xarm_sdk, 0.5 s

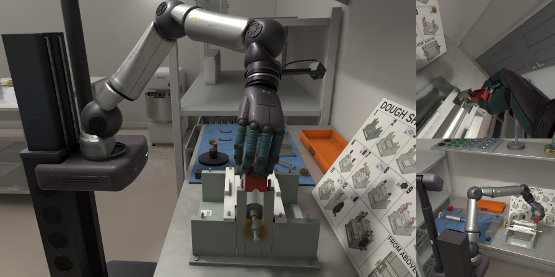R 494 -339 204, -17 -1 -99, 9 -100 -1, 21, tips 15 29 124, 21 65 125, 4 65 125, -12 62 122, -27 63 109. Base. Camera 450 -843 439, -9 94 -34, 100 8 -2
arm.set_servo_cartesian([494.1, -339.2, 204.4, -179.5, 9.9, 5.1])
arm.set_gripper_position(184)
arm.move_thumb(15.3, 28.9, 124.1)
arm.move_index(21.0, 64.8, 125.1)
arm.move_middle(3.9, 64.6, 124.6)
arm.move_ring(-12.4, 62.1, 121.9)
arm.move_little(-27.0, 63.3, 109.3)
base.move(0.0, 0.0, 0.0)

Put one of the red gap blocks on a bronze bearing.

arm.set_servo_cartesian([494.0, -338.7, 197.5, -179.5, 9.9, 5.1])
arm.set_gripper_position(53)
arm.move_thumb(13.3, 40.9, 120.1)
arm.move_index(20.7, 56.8, 123.0)
arm.move_middle(4.0, 62.6, 123.6)
arm.move_ring(-12.4, 60.2, 120.9)
arm.move_little(-27.1, 63.6, 109.4)
base.move(-0.1, -0.1, 0.0)
